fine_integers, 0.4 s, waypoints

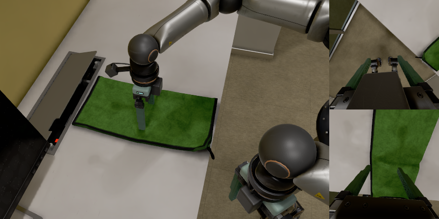R 480 -422 77, 2 0 -100, -70 -71 -1, 80. L 473 -31 213, 0 0 -100, 0 -100 0, 80. Camera 708 74 798, -30 -53 -79, -86 50 0
47982,-42205,7697,-28998,11845,-239,8000,47306,-3086,21276,-31415,-14,15,8000

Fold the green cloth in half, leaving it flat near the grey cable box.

44646,-37113,9051,-28987,11841,-104,4717,47291,-3090,21277,-31416,-13,8,8000
